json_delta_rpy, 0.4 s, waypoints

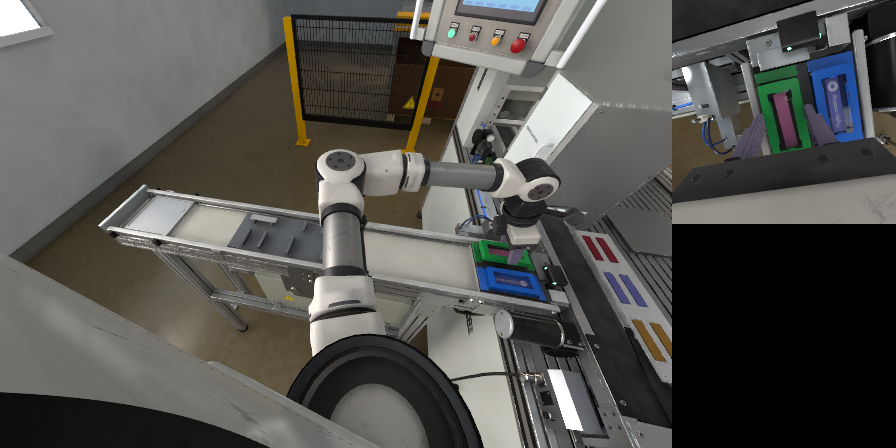R 716 -254 53, 6 -32 -95, -98 -19 0, 55. Base. Head 22 50. Camera 242 28 551, 60 24 -77, 38 -93 0

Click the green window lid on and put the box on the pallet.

{"arm": {"position": {"x": 1.1, "y": -4.7, "z": -11.9}, "rotation": {"roll": -0.2, "pitch": -0.1, "yaw": -0.2}, "grip": 0.63}, "base": {"forward": 0.2, "left": 0.0, "turn_left": 0.0}}
